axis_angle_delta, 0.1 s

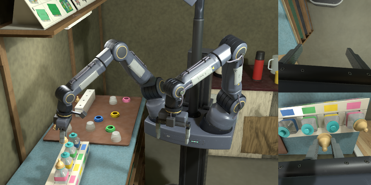R 506 -486 203, 4 -15 -99, 95 33 -1, 30. L 445 15 279, 0 0 -100, 0 100 0, 110. Base. Camera 1516 304 988, -84 -34 -41, -37 93 -1

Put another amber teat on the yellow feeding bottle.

right position: 2.5 1.4 -2.4; rotation: 0.12 -0.90 0.41 0.3; gripper: 2.7
left position: 0.0 0.0 0.0
base: 0.0 0.0 0.0
